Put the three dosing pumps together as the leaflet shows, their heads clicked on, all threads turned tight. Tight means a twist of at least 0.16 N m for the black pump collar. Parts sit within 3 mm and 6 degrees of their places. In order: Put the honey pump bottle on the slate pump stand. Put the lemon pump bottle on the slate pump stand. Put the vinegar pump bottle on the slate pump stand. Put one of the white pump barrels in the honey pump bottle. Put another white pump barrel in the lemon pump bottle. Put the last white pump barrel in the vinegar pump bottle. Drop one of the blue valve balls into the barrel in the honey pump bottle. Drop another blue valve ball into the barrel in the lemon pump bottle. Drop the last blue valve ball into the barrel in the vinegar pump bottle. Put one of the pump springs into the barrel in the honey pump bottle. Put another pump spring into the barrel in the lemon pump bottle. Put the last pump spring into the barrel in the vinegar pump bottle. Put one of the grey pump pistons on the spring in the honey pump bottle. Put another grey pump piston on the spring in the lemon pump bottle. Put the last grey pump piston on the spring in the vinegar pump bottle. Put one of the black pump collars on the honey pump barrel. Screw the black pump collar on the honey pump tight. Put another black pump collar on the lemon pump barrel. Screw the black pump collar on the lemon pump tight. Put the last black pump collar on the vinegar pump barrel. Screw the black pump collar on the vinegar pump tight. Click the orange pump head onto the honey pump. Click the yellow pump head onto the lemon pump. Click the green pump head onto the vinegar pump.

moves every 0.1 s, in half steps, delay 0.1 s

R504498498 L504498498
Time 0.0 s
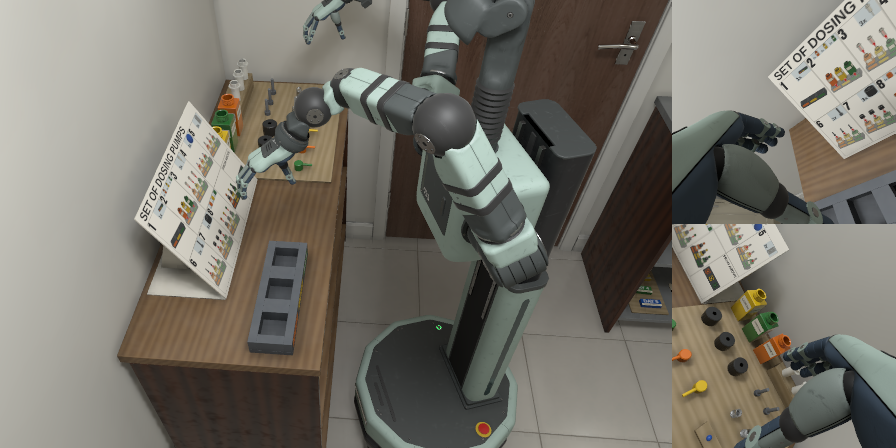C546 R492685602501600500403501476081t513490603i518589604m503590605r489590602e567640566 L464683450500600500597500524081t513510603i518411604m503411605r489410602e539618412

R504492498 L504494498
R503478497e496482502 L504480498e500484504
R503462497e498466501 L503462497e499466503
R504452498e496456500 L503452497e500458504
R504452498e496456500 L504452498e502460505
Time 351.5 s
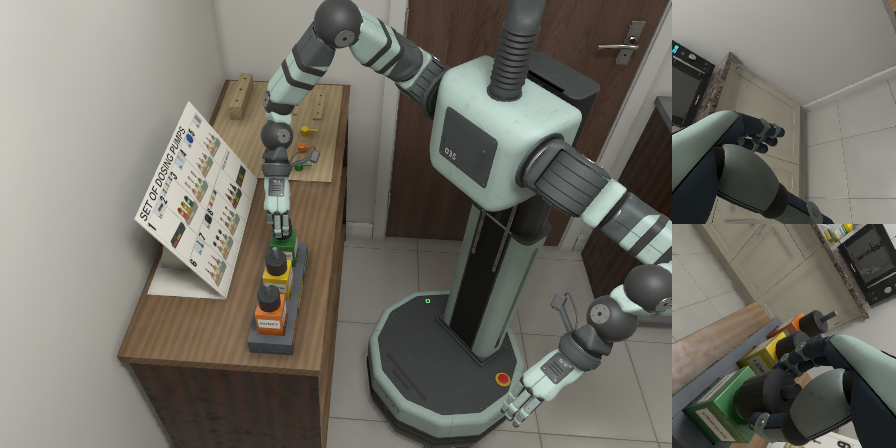C546 R469724461497600501500501400041t513512604i520565605m505566605r491534552e500619493 L580716353500600500586500551081t513510603i518411604m503411605r489410602e660681383

R501500502499558498500r500500498e529486476
R501500502498584496500r500500498
R499500503499596498500t501507500m500496500r500501498
R499500503499596498500t501506500e564480458
R499502503499594498500t501505500i499498500m500497500e548482481
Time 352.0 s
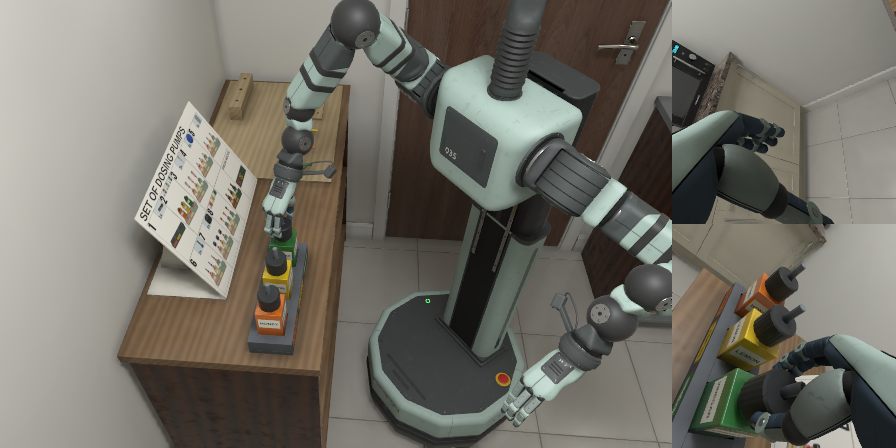C546 R469725461500600501443501418040t512513604i520564605m506566605r491535550e510615484 L580716353500600500586500551081t513510603i518411604m503411605r489410602e660681383

R500502504499592498500t501504500i499499500r500499501e535492484
R500502504500594500500t502503500e519502483
R499502503500598500500t502502500m500497500r500499502e492514486
R499502503500602500500i500499500r500499502e474526485
R499500503500604500500t501502500r500500503e470536481
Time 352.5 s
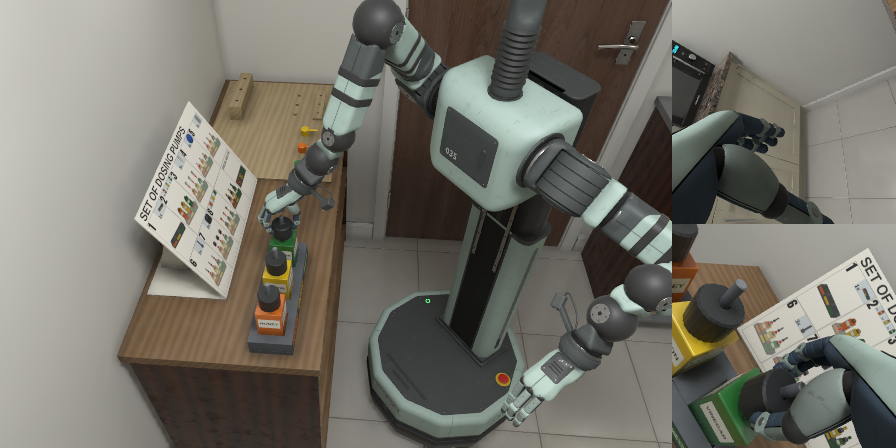C546 R469725461500600501400501492041t513513605i520565605m506566606r491535550e517614481 L580716353500600500586500551081t513510603i518411604m503411605r489410602e660681383

R502500504502606499500m500498499
R502500504502604499500
R502500504500602500500t500503500m500497499
R502500504500602500500t500505499m499496499
R501500506500602500500t501507499i500497499m499495499r500500498
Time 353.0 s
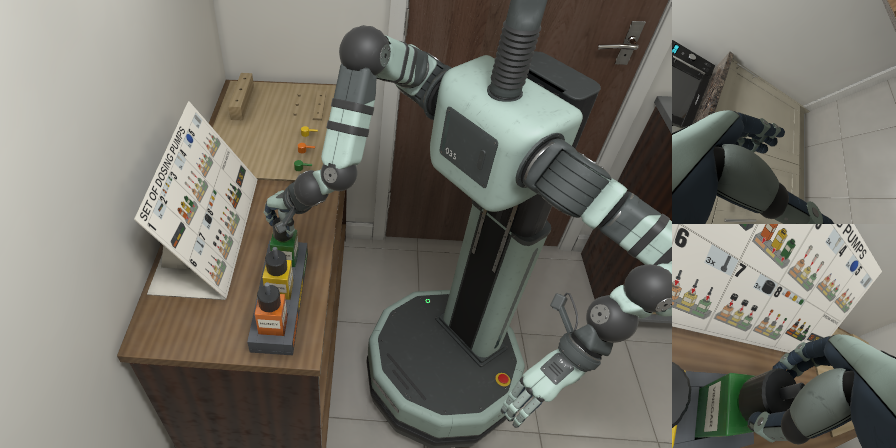C546 R468725461501600501438500579041t513512605i520565605m506566605r491535553e511624474 L580716353500600500586500551081t513510603i518411604m503411605r489410602e660681383

R501502506500602500500
R502502505500592500500r500500498
R503500503499554498500t501505499i499498500m500496499r500500498
hold
hold
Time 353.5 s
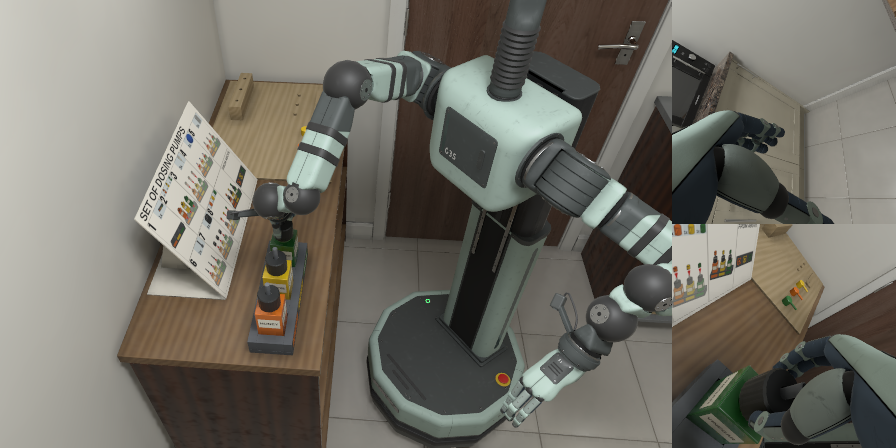C546 R468725461501600501516499599040t513513604i520565605m505566605r491535551e504638470 L580716353500600500586500551081t513510603i518411604m503411605r489410602e660681383

Rt500507500i500497500m500495499
hold
Rt500506500r500501499
Rt500503500i500499500m500498500
Rt500500499i499500500m499500500r500500501
R502500504500488500500t500499500i500501500m500501500r500499501
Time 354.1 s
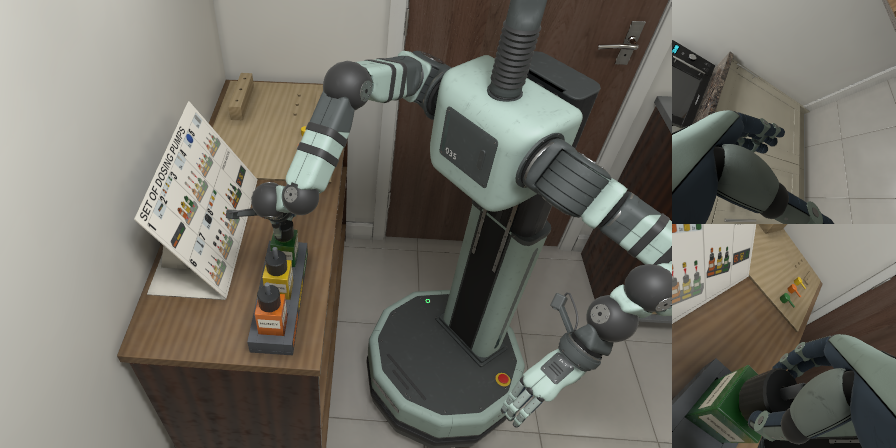C546 R469725461501600501517499599040t513513605i520565605m505566605r491535549e504638470 L580716353500600500586500551081t513510603i518411604m503411605r489410602e660681383

R502500504500468500500t500499500
R501498502500444500500t500499500i500501500m500501500
R502498504500418500500t500498500i500502500m500502500
R502498504498404501500t500495500i500506500m500505500
R502498504498400501500t499494500i500508500m500505500r500500503
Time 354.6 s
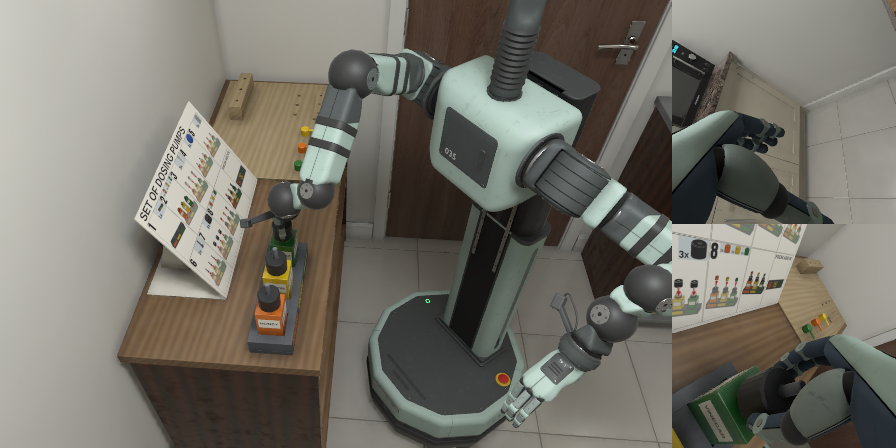C546 R468725461502600502475499597044t514511604i520567605m505568605r491534550e508631471 L580716353500600500586500551081t513510603i518411604m503411605r489410602e660681383

R500498504498400501500t499496500i500505500r500499504
R499500503500400500500
R499500503500400500500r500500503
R501498502498400501500
R501498502498400501500
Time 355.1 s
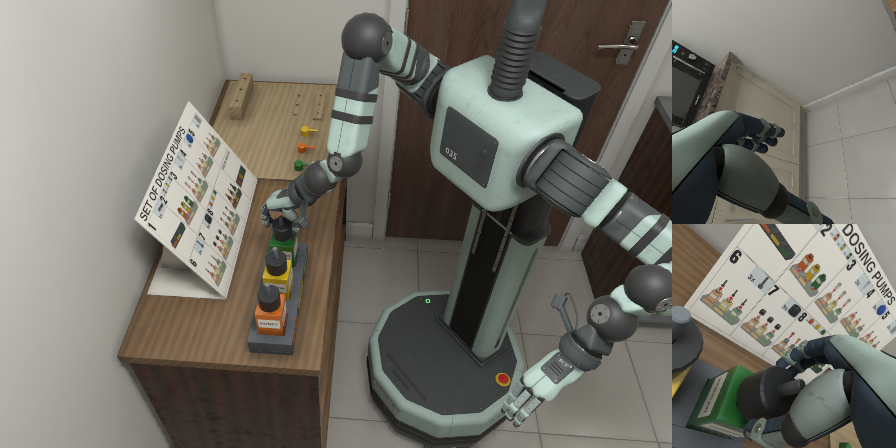C546 R469725461501600502406500534055t513506604i520574605m505573605r491534554e513618479 L580716353500600500586500551081t513510603i518411604m503411605r489410602e660681383

R499500503498400501500
R497500503497404499500e451486592
R497498503500410500500
R499498503500414500500
R499500503498414501500
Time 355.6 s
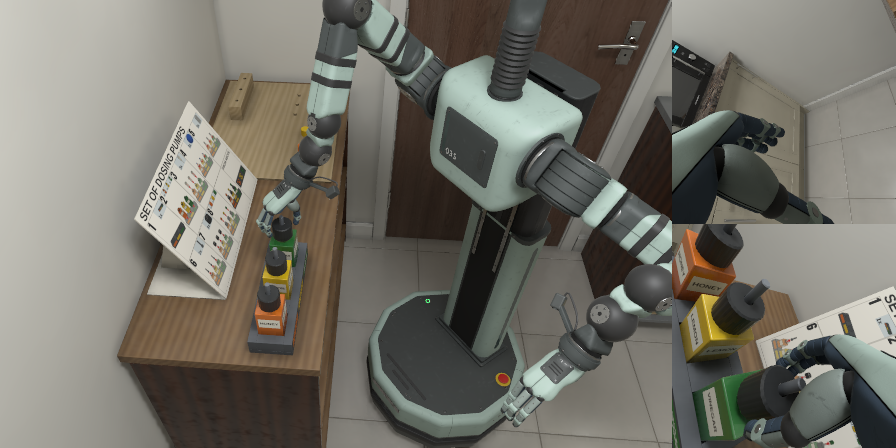C546 R469725461501600502416501446055t513506604i520574605m505573605r491534555e503613500 L580716353500600500586500551081t513510603i518411604m503411605r489410602e660681383

R499500503498412501500
R499500503500406500500
R499498503499404498500t500502500i500499500m500499500
R499498503500420500500t500505500i500495500m500495500
R499500503500444500500t500505500
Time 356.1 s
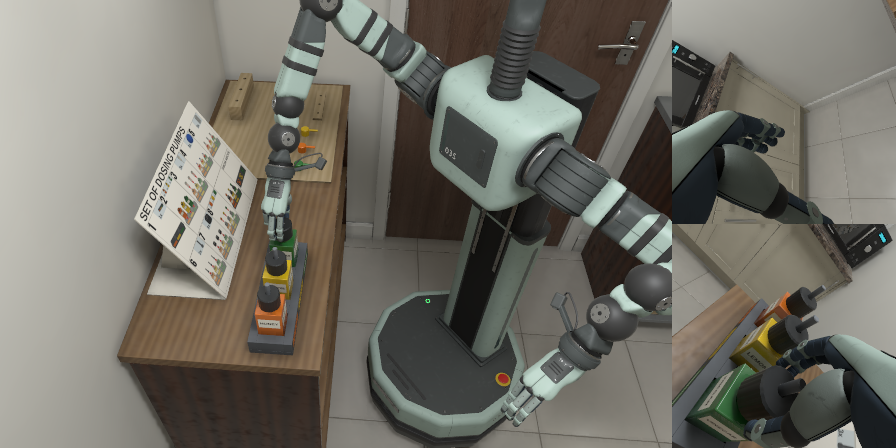C546 R469725461501600500486501401055t513506604i520573605m505573605r491534555e492619519 L580716353500600500586500551081t513510603i518411604m503411605r489410602e660681383

R502500504500472500500t500505500i500495500m500495500
Rt500504500i500495500m500496500
R501498502t500508499m500496499r500500499
Rt501521496i499490499m500490497r500500498
Rt502526494i499488498m500487496
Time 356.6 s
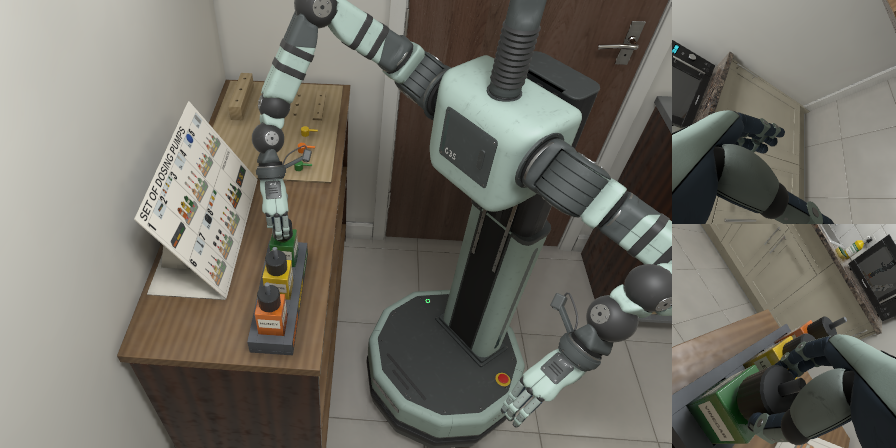C546 R469725461500600500512500401042t513512604i520567605m505566605r491534555e490622519 L580716353500600500586500551081t513510603i518411604m503411605r489410602e660681383

R501498502500506500500t502521495i499489498m500490497r500500498
R501498502500542500500t501518496i499490498m500490498r500500498
R501500502500582500500t501513498i499493499m500493499r500500498
R502500504500602500500t501509499i499495500m500495500r500500498
R502500504500606500500t501507500i499497500m500496500r500500498e527474457
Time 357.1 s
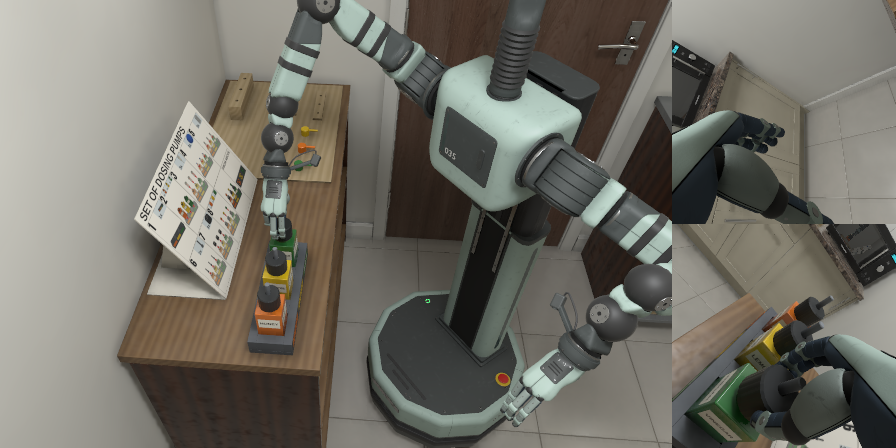C546 R469725461501600501480501402039t512514604i520565605m505565605r491534552e492619519 L580716353500600500586500551081t513510603i518411604m503411605r489410602e660681383

R501500502501598502500t501505500m500497500r500500498e520486452
R501500502501588502500t501504500i500498500r500501498
R501500502500584500500t501503500m500498500r500501499e539492401
R501500502500588500500i500499500r500500501e531506407
R501500502500592500500t501502500r500499502
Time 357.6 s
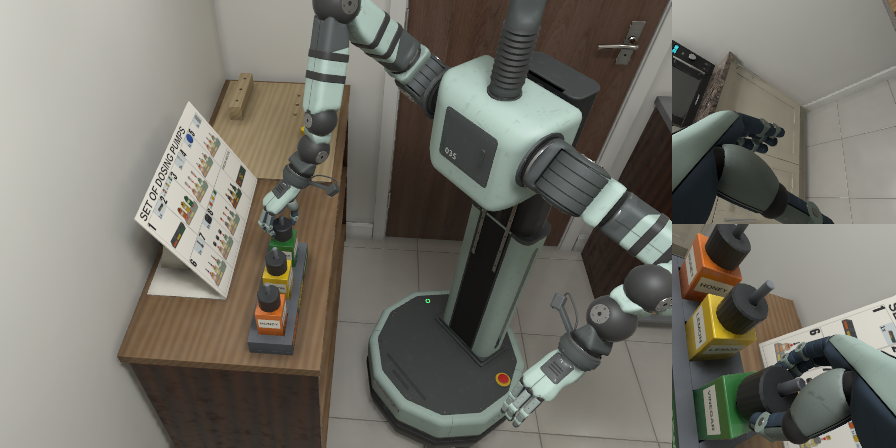C546 R469725461501600501411501455041t512513605i520566606m505566606r491535549e501614502 L580716353500600500586500551081t513510603i518411604m503411605r489410602e660681383

R501500502500598500500r500499503
R501500502501604502500m500499500
R501500502501608502500t502506499m500498499e501544443
R499500503500610500500t502507499i500498499m500497499
R500502504499610498500r500501499
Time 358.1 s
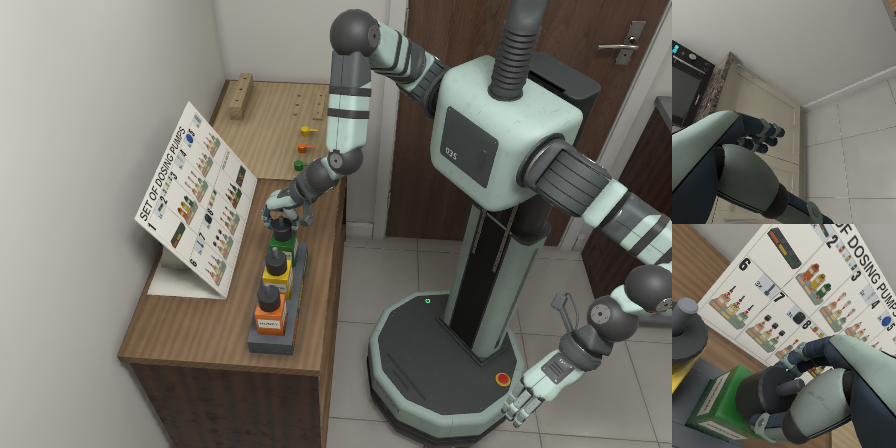C546 R469725461500600502411499545041t512512605i520566606m505566606r491534552e507621481 L580716353500600500586500551081t513510603i518411604m503411605r489410602e660681383

R502502504499610498500t503506499r500501498
R502500504500610500500i499497500
R501500502500604500500t502505499e497558464
R503500501499566498500t500502500i500499500m500499500r500500501
R501500502t499500500i501500500m500501500
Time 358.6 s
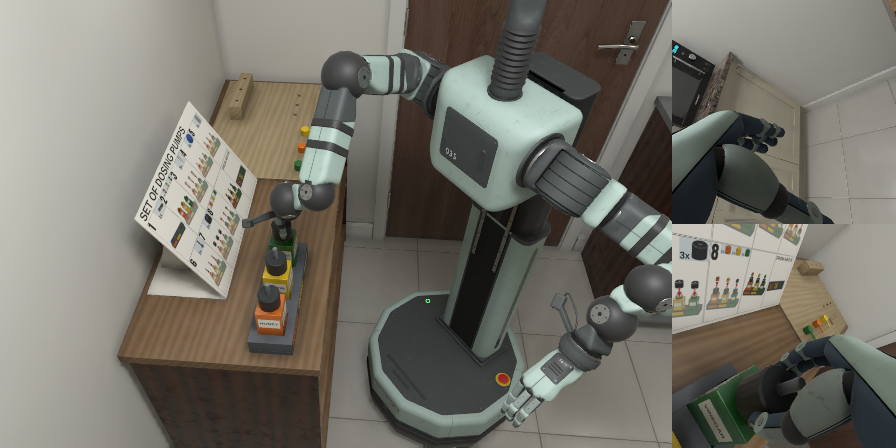C546 R469725461500600501492499600041t513513604i520566605m506565605r491535551e504636472 L580716353500600500586500551081t513510603i518411604m503411605r489410602e660681383

R500500504499486498500t499499500i500501500
R502500504500462500500t500499500i500501500m500501500
R501498502498436501500t500499500i500502500m500501500
R499498503498412501500t500497500i500503500m500503500e523446518
R500498504500400500500t500494500i500506500m500507500r500499501
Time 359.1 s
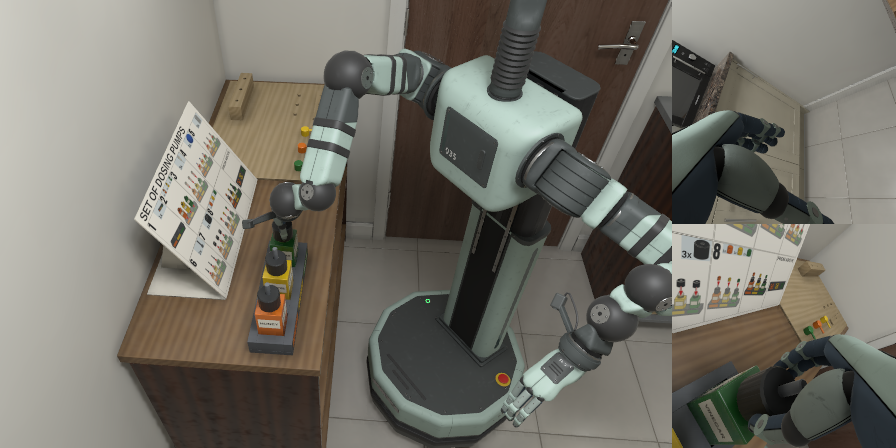C546 R469725461501600501474499597044t512511604i520567605m505567606r491535552e505632473 L580716353500600500586500551081t513510603i518411604m503411605r489410602e660681383

R502500504500398500500r500499502
R502500504499400498500i500503500m500504500r500499503
R499498503499400498500m500501500
R499498503498400501500
R501500502498400501500
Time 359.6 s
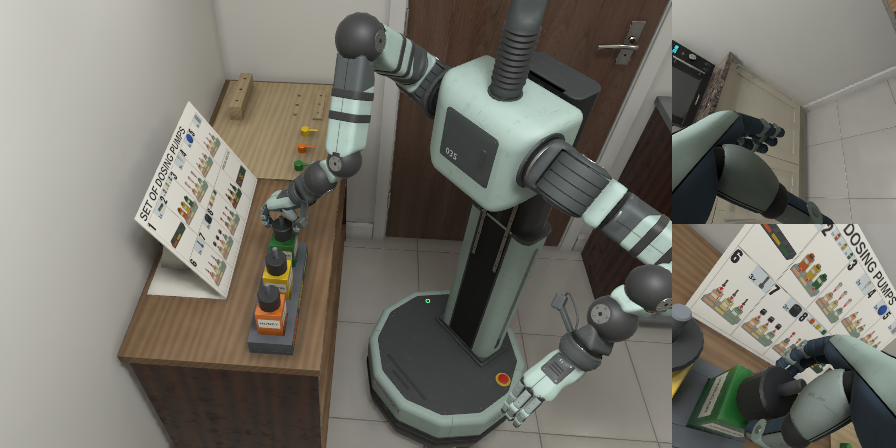C546 R469725461501600502406501534056t512506604i520573605m505574606r491534554e510619481 L580716353500600500586500551081t513510603i518411604m503411605r489410602e660681383

R502500504498402501500r500500501
R500500504498404501500e468484580
R497498503498408501500e478488564
R498498501500414500500
R498498501500412500500
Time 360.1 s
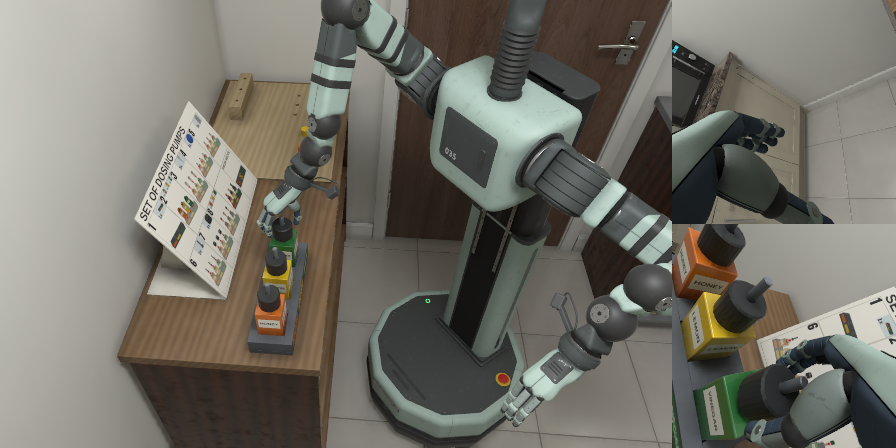C546 R469726462500600501416501446056t512505604i520573605m505574606r491534556e503613499 L580716353500600500586500551081t513510603i518411604m503411605r489410602e660681383

R497500503499404498500
R498500505499400498500
R499500503500398500500
R499500503498408501500t500504500i500496500m500497500
R499498503500432500500t500506500i500494500m500495500
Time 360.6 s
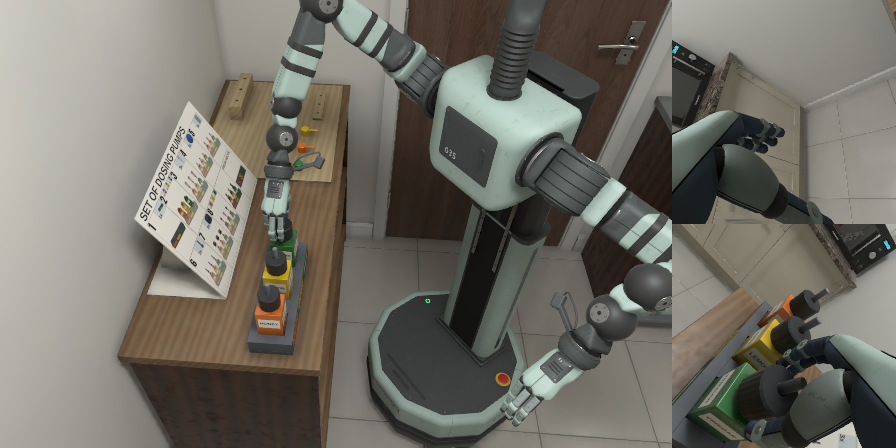C546 R469725461500600501491501400056t512505604i520573605m505574606r491534556e492619516 L580716353500600500586500551081t513510603i518411604m503411605r489410602e660681383

R501498502500458500500
R503500503499480498500t500505500i500495500m500495499
R502500504i500498500m500498499
Rt501515498i499493499m500493498r500500498
Rt502526494i498487498m500488497
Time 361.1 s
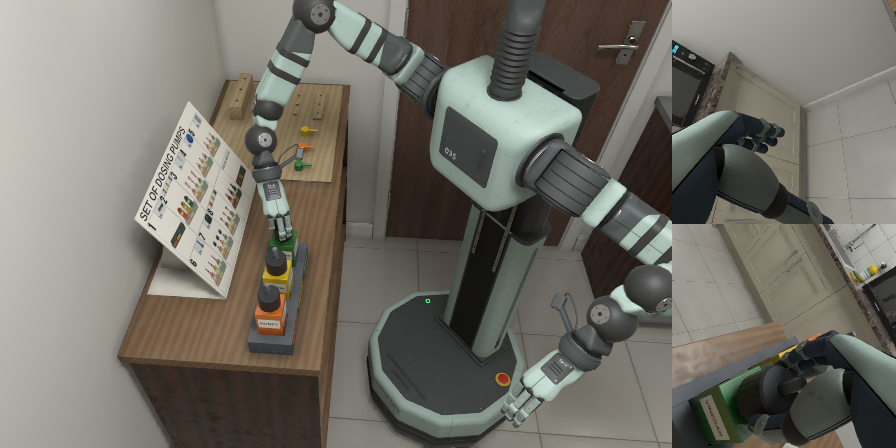C546 R469725461501600500527500404043t512512604i520567605m505567605r491534556e489623515 L580716353500600500586500551081t513510603i518411604m503411605r489410602e660681383

R501500502500522500500t503529492i498484497m499486497r500500497
R501500502500566500500t502524494i499487498m499489497
R501500502501598502500t502521495m500490498r500500498
R501500502501608502500t501515497i499491499m500493499r500500498
R501500502500604500500t501511499i499494500m500495500r500500498
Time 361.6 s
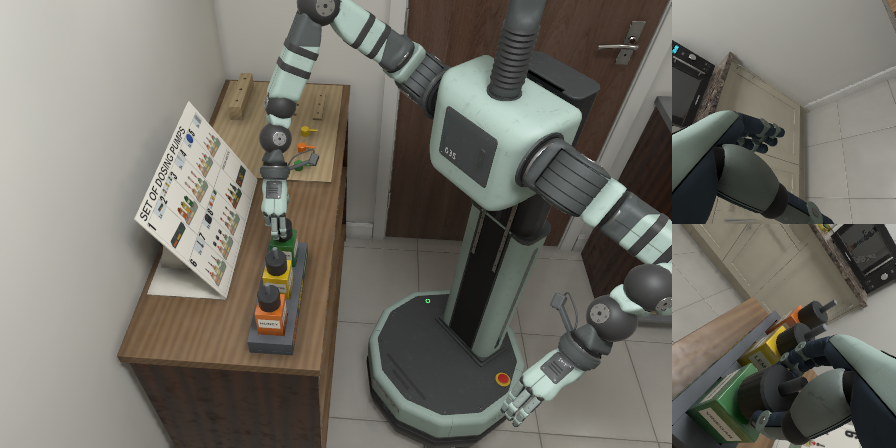C546 R469726461501600500484501401039t512514604i520565605m505566604r491534552e492619517 L580716353500600500586500551081t513510603i518411604m503411605r489410602e660681383

R501500502500596500500t501507499i499495500m500496500r500500498e526482451
R499500503500590500500t501505500i499496500m500497500r500501498e516494453
R500500504500588500500t501505500i499497500m500498500e526498427
R500500504500586500500t501504500m500499500e535504408
R501500502500588500500t501503500i500498500r500500501
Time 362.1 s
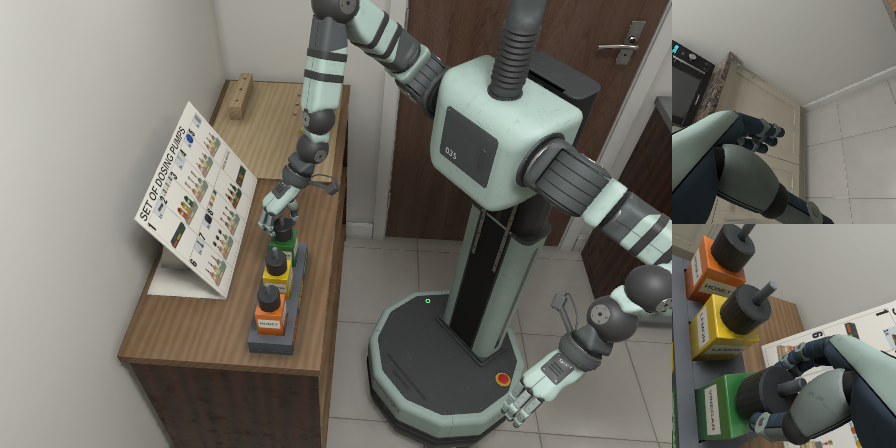C546 R469726461501600501412501452041t512513605i520566606m505566605r491535549e500614502 L580716353500600500586500551081t513510603i518411604m503411605r489410602e660681383

R501500502500598500500r500500502e536522409
R499500503501606502500m500499500r500500503
R499500503501610502500t501505499
R501500502500610500500t501507499i499497499m500498499r501500500
R501500502500610500500t501508499m500497499r500500499
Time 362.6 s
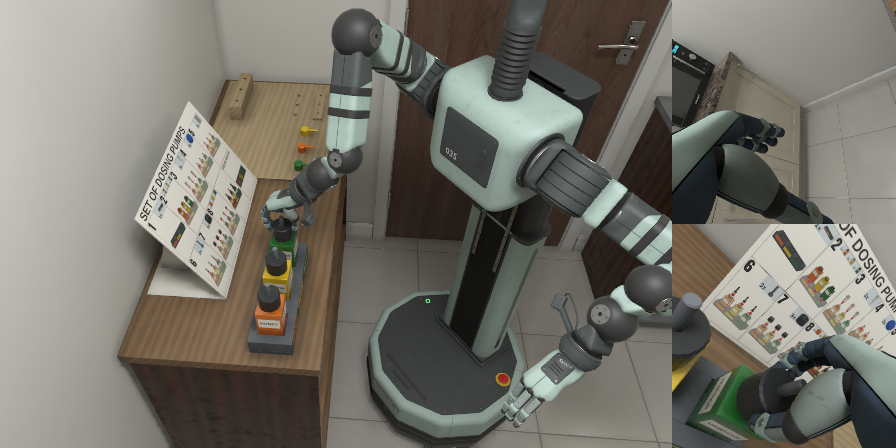C546 R468725461500600501409500542042t512512605i520565606m505566605r491535552e508620480 L580716353500600500586500551081t513510603i518411604m503411605r489410602e660681383

R499500503500608500500i499496499r500500498
R500500504500608500500t502508499i499495499m500496499
R502500504500586500500t501505500i500497500m500498500
R501500502499542498500t500501500i500500501m500500501r500500501
R502498504499500498500t500499500i500501500m500501500
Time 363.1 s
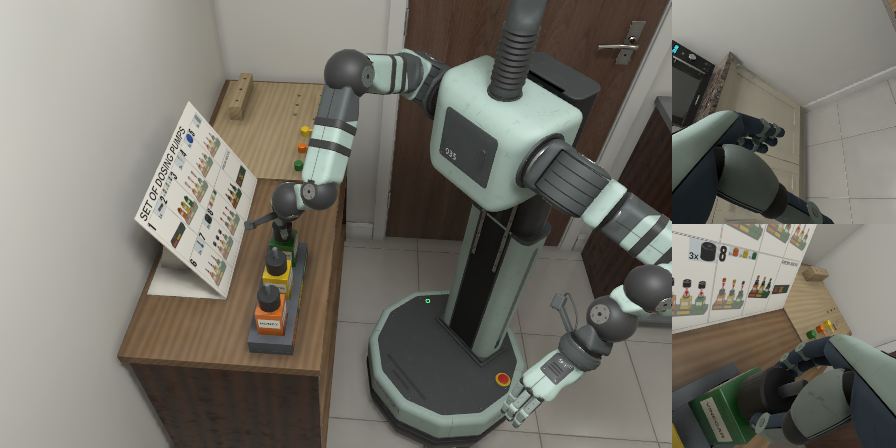C546 R469726461501600501484499599041t511513604i520565605m506566605r491535550e505634472 L580716353500600500586500551081t513510603i518411604m503411605r489410602e660681383

R502498504500470500500i500501500
R502500504498442501500t500499500m500501500
R500500504498414501500t500499500i500502500m500502500
R500498504500396500500t500495500i500505500m500505500
R502498504500388500500t501493500i500506500m500505500r500499502
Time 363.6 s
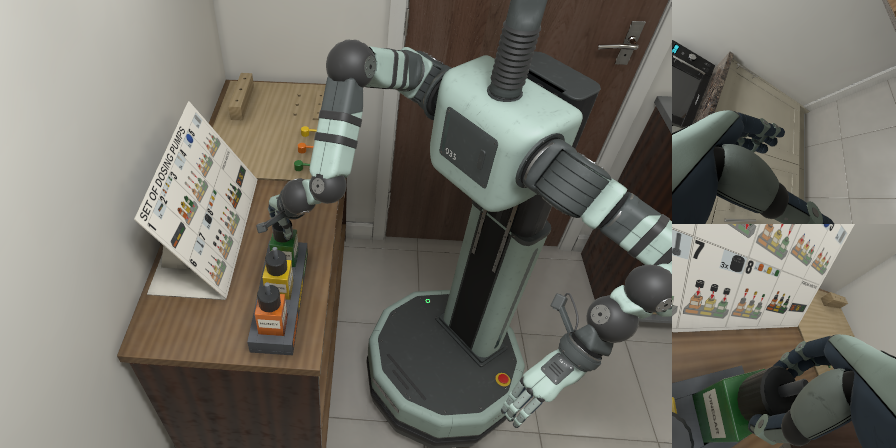C546 R468726461501600501449499586044t512511604i520567605m506568605r491535551e506628475 L580716353500600500586500551081t513510603i518411604m503411605r489410602e660681383

R501500502500386500500t501495500r500499503
R501500502497388499500r500499503
R499500503497392499500r500500502
R499500503498398501500e472476574
R499500503498402501500r500500501e482478563
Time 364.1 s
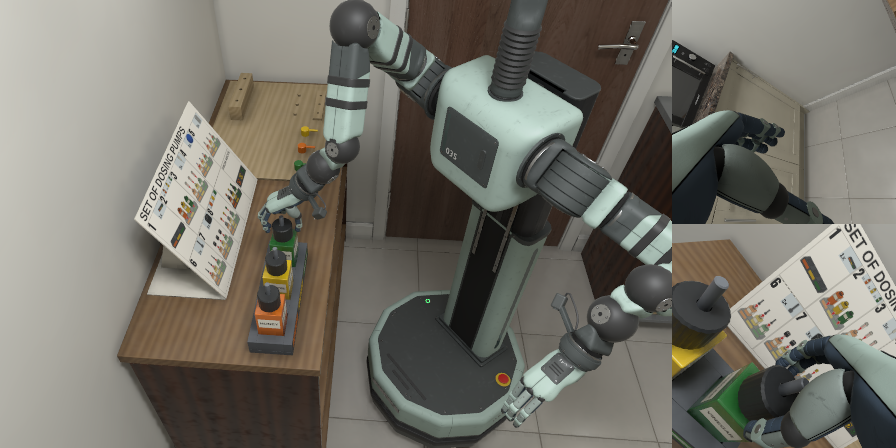C546 R469726461501600502400501497055t512505604i520573605m506573605r491534554e506616488 L580716353500600500586500551081t513510603i518411604m503411605r489410602e660681383

R499498503498408501500e483486560
R499496503498414501500
R499498503500414500500
R495498504499408498500
R495500504499402498500
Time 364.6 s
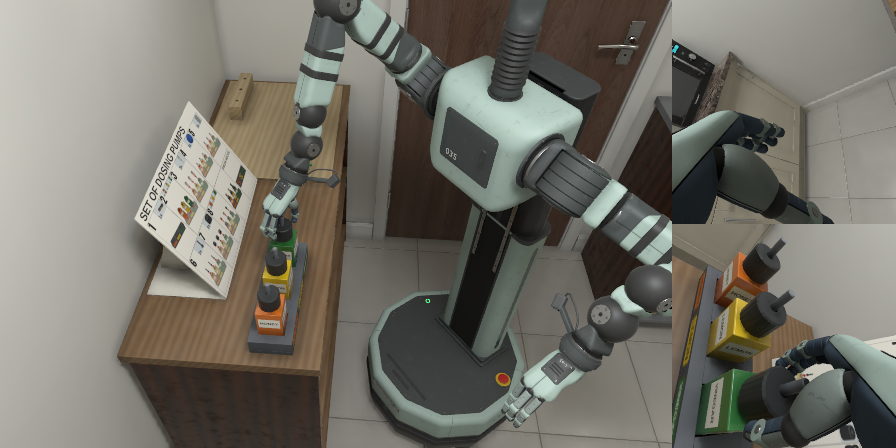C546 R469726461500600501438501422056t513505604i520573605m506573605r491534555e498614508 L580716353500600500586500551081t513510603i518411604m503411605r489410602e660681383

R498500501498394501500
R500500500498394501500t500502500i500498500m500498500
R499498503500416500500t500505500i500495500m500495500
R500498504500444500500
R502500504500472500500t500505500i500495500m500495500
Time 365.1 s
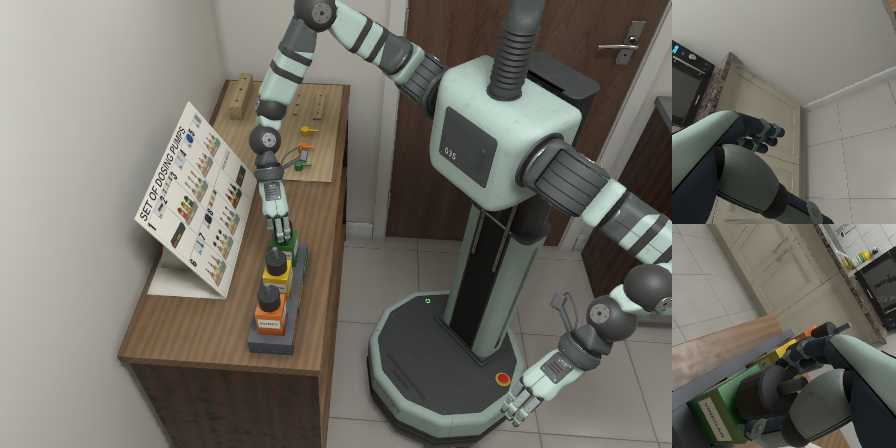C546 R469726461500600500524500403052t513507604i520571605m506571605r491534555e489623515 L580716353500600500586500551081t513510603i518411604m503411605r489410602e660681383

Rt500505500i500496500m500496500
R502498504500502500500t500505500
R501498502t501517498i499492499m500492498r500500498
Rt502526494i498487498m499487496
R501500502500512500500r500500497
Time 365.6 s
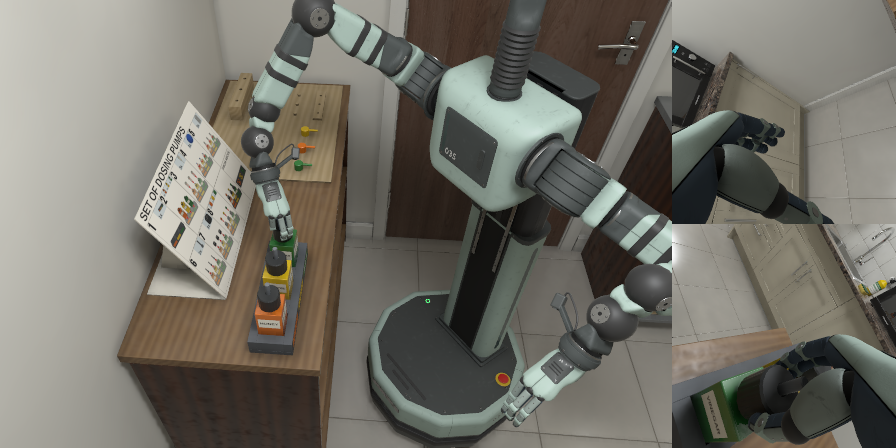C546 R469726461500600500535500406041t512513605i520566605m506566605r491534555e489624514 L580716353500600500586500551081t513510603i518411604m503411605r489410602e660681383

R501500502500550500500t502520495i499488498m500489497
R501498502500586500500t502514498i500491499m500492499r500500498
R502500504500602500500t501510498i500493499m500494499r500500498
R501500502500606500500t501508499i499495499m500495499r500500498
R501500502500602500500t501506499i499496499m500496499r500500498
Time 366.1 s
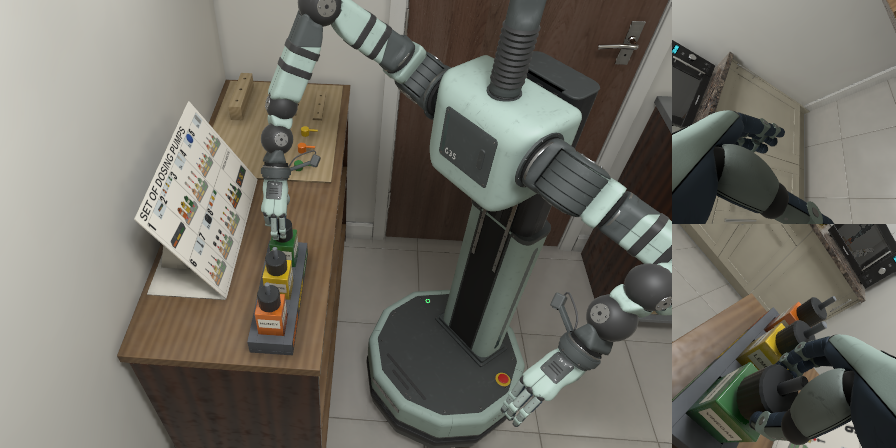C546 R469726461501600501481501402039t512513604i521565605m505565605r491534551e493619516 L580716353500600500586500551081t513510603i518411604m503411605r489410602e660681383

R501500502501598502500t501504500i499498500m500498500r500501499e525482449
R501500502501594502500t501504500e511498456
R502500504500590500500t501504500r500501501e512508440
R502500504500592500500t502505500
R501500502501596502500t501506500
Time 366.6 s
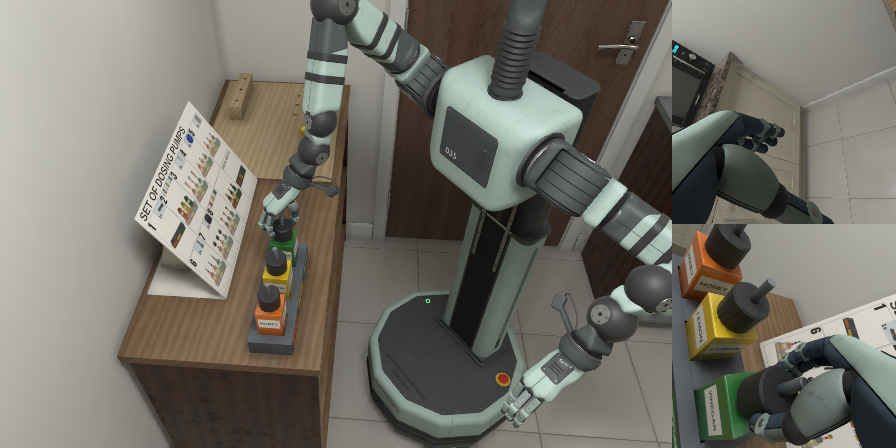C546 R469726461501600501410501456041t512512605i520566605m505565606r491535550e499615503 L580716353500600500586500551081t513510603i518411604m503411605r489410602e660681383

R502500499501598502500
R500500500500602500500e519532430
R499500503500606500500t502505499m500497499e497544449
R499500503500608500500t502504499
R501500502500608500500r500500501
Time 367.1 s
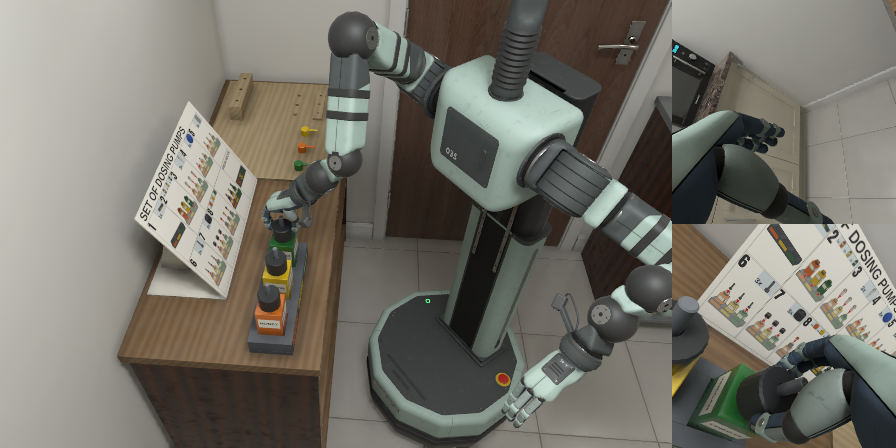C546 R469726461500600502412500547041t512512605i520566606m505565606r491535551e506622481 L580716353500600500586500551081t513510603i518411604m503411605r489410602e660681383

R501500502500608500500t502506500
R501500502500592500500t501504500i500499500m500499500
R501500502499548498500t500501500i500499500m500499500r500500499
R502500504497504499500t500499500i500501500m500501500r500500499
R500498504498474501500
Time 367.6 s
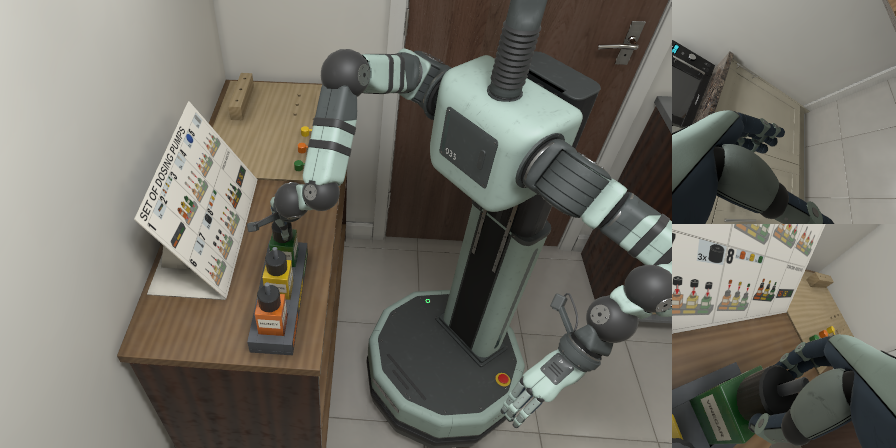C546 R469726461501600502474499597042t511512604i520566606m505565606r491535551e503634473 L580716353500600500586500551081t513510603i518411604m503411605r489410602e660681383

R499498503500446500500t500499500i500501500m500501500
R501500502500416500500t500498500i500502500m500501500
R501500502500396500500t500495500i500504500m500504500
R502500504500388500500t501495500i500506500m500507500r500499502
R500500504499388498500r500499503
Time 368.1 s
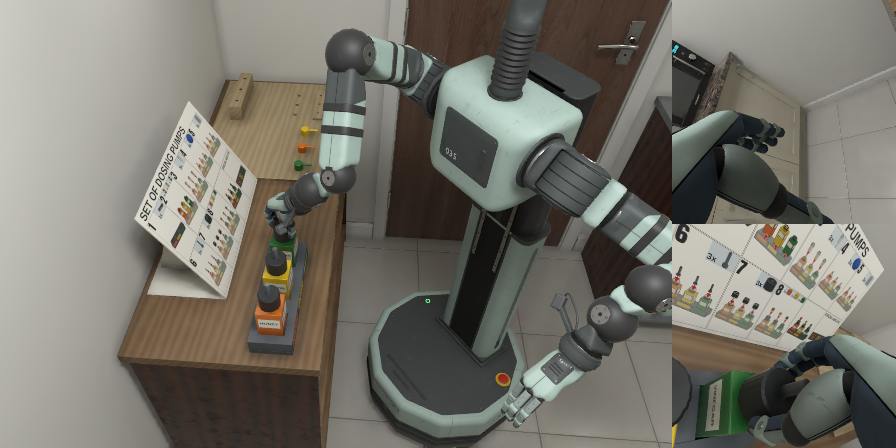C546 R468726461501600502423499564047t511509604i520568606m505568606r491535550e506624478 L580716353500600500586500551081t513510603i518411604m503411605r489410602e660681383

R500498504497388499500m500503500r500499504
R500498504498394501500
R499500503498406501500r500500502e484476566
R499500503500414500500e495480553
R500498500500416500500e476492570
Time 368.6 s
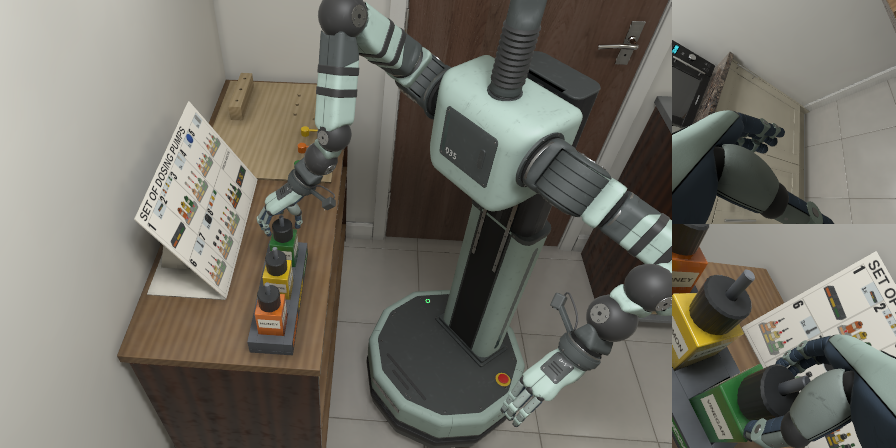C546 R469727462501600501405501469055t512505604i520573606m505573606r491534555e502615495 L580716353500600500586500551081t513510603i518411604m503411605r489410602e660681383

R500498500497416499500
R497498503497414499500
R495500504499404498500
R497500503500394500500
R499500503498388501500
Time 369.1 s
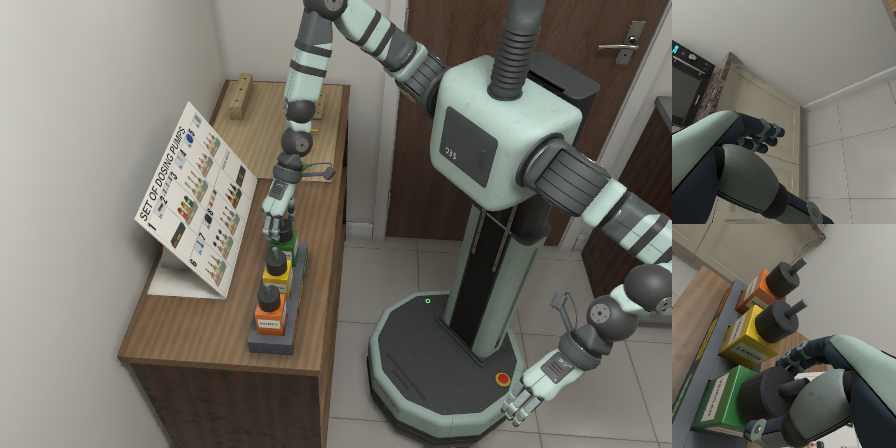C546 R469726461501600501459501409055t513505604i520573606m505573606r491534555e493618516 L580716353500600500586500551081t513510603i518411604m503411605r489410602e660681383

R499498503498388501500t500502500m500498500
R499498503500410500500t500505500i500496500m500495500
R501500502500438500500t500505500
R501500502500466500500t500505500i500496500m500495500
Rt500505500i500496500m500496500
